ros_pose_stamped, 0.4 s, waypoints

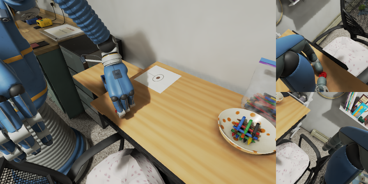R 597 60 1058, 0 0 -100, 100 0 0, 154, tips 26 -17 196, 37 167 199, 7 168 200, -22 168 194. L 585 364 840, 3 -1 -100, -92 39 -3, 5, tips 30 -52 176, 32 -96 178, 11 -69 115, -19 -65 102. Camera 1002 85 1371, -54 53 -65, 72 69 -4
right_pose: {position: {x: 0.5974, y: 0.0603, z: 1.0575}, orientation: {x: -0.707, y: -0.707, z: 0.002, w: 0.000}}
right_gripper: {position: 0.1536}
right_thumb: {thumb_x: 0.0263, thumb_y: -0.0173, thumb_z: 0.1964}
right_index: {index_x: 0.0371, index_y: 0.1670, index_z: 0.1985}
right_middle: {middle_x: 0.0070, middle_y: 0.1678, middle_z: 0.1996}
right_ring: {ring_x: -0.0221, ring_y: 0.1684, ring_z: 0.1937}
left_pose: {position: {x: 0.5854, y: 0.3637, z: 0.8403}, orientation: {x: -0.554, y: 0.832, z: -0.014, w: 0.009}}
left_gripper: {position: 0.0050}
left_thumb: {thumb_x: 0.0295, thumb_y: -0.0519, thumb_z: 0.1757}
left_index: {index_x: 0.0322, index_y: -0.0963, index_z: 0.1777}
left_middle: {middle_x: 0.0109, middle_y: -0.0693, middle_z: 0.1146}
left_ring: {ring_x: -0.0186, ring_y: -0.0646, ring_z: 0.1020}

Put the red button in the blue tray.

right_pose: {position: {x: 0.5978, y: 0.0606, z: 1.0577}, orientation: {x: -0.707, y: -0.707, z: 0.000, w: 0.000}}
left_pose: {position: {x: 0.5844, y: 0.3637, z: 0.8581}, orientation: {x: -0.554, y: 0.832, z: -0.014, w: 0.009}}
left_gripper: {position: 0.0000}
left_thumb: {thumb_x: 0.0296, thumb_y: -0.0544, thumb_z: 0.1749}
left_index: {index_x: 0.0322, index_y: -0.0930, index_z: 0.1772}
left_middle: {middle_x: 0.0110, middle_y: -0.0696, middle_z: 0.1062}
left_ring: {ring_x: -0.0187, ring_y: -0.0658, ring_z: 0.0945}
